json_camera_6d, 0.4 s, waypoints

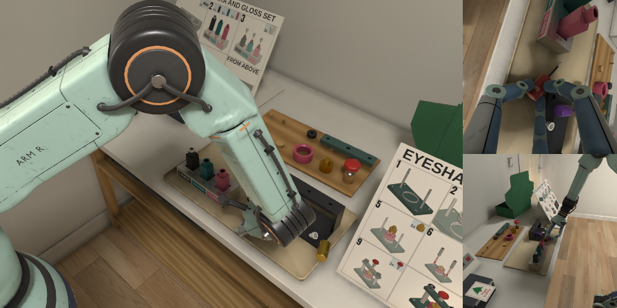R 53 139 920, -14 14 98, 77 -61 20, 20, tips 0 -19 146, 13 8 145, -18 11 146. Base. Camera 766, 0 -73 -68
{"arm": {"position": [0.053, 0.139, 0.920], "rotation": [-0.622, -0.783, 0.020, 0.770, -0.607, 0.196], "gripper": 0.020, "thumb": [0.000, -0.019, 0.146], "index": [0.013, 0.008, 0.145], "middle": [-0.018, 0.011, 0.146]}, "base": [0.000, 0.000, 0.000]}

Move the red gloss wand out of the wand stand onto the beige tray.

{"arm": {"position": [0.053, 0.142, 0.923], "rotation": [-0.623, -0.782, 0.017, 0.769, -0.608, 0.195], "gripper": 0.006, "thumb": [0.000, -0.014, 0.145], "index": [0.013, 0.008, 0.145], "middle": [-0.013, 0.006, 0.144]}, "base": [0.000, 0.000, 0.000]}
